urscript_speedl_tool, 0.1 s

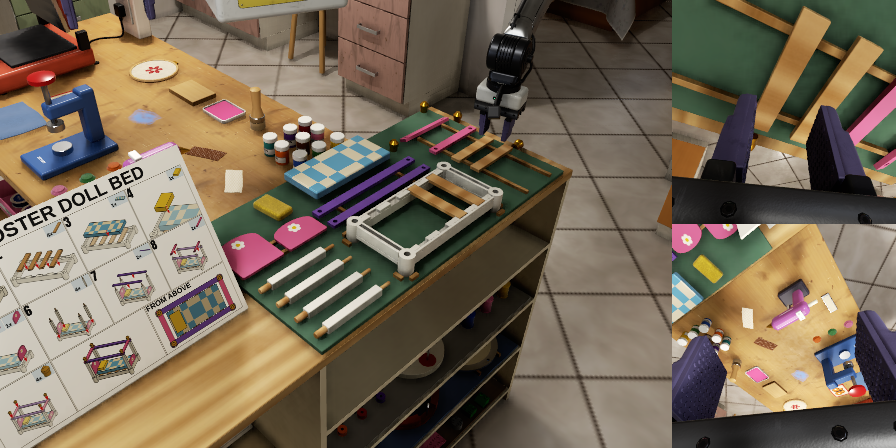R -315 341 900, 0 100 0, -94 0 -35, 94. L 349 719 1223, 1 100 0, -85 0 52, 39. Base. Camera 817, 0 63 78, 100 -1 0

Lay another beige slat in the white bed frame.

speedl(in_tool([0.000, 0.000, 0.000, 0.00, 0.00, 0.00]), a=5) # right
rq_move(0) # right
speedl(in_tool([-0.112, -0.014, 0.008, 0.01, 0.00, 0.66]), a=5) # left
rq_move(150) # left
set_base([0.000, 0.000, 0.00])
